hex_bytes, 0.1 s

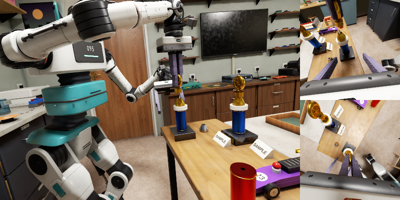R 99 68 607, 0 100 0, -88 0 -47, 10. L 80 194 699, 2 64 -77, -100 1 -2, 104. Camera 1031, -2 20 98, 99 10 0

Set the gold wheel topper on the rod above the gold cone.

79E7DD8117F98057D5FFF7E57CF85F8227C47CF300
